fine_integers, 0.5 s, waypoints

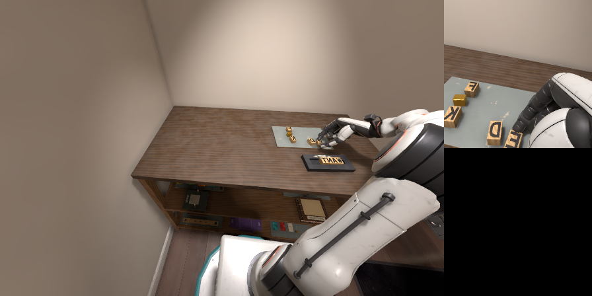R 610 -269 37, 1 48 -88, 100 -5 -1, 13, tips 22 42 176, 22 92 177, 9 61 101, -14 57 90, -30 56 80. Base. Camera 21 164 546, 69 8 -72, 11 -99 0
61013,-26882,3710,-19870,-18944,-5008,1338,2177,4178,17613,2175,9198,17737,926,6095,10079,-1388,5691,8963,-2975,5592,8049,0,0,0

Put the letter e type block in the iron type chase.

60880,-26805,4884,-19863,-18968,-4963,0,2263,5345,17350,2300,8067,17457,941,6121,9232,-1418,5829,8172,-2963,5777,7407,23,85,7
